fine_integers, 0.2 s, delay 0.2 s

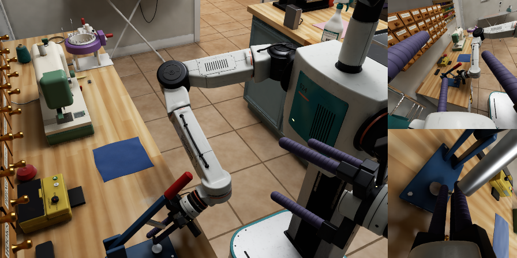R 641 -3 61, 84 -1 -54, 54 0 84, 17. L 453 267 543, 33 -94 -7, -94 -33 -2, 116. Camera 758 545 925, -32 -70 -64, -91 41 0
64140,-300,6063,16195,16110,8702,1662,45298,26710,54286,15075,-10917,14276,11600

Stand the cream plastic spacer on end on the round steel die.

64099,2090,4959,16192,16136,8745,736,45273,26693,54252,15075,-10927,14285,11600
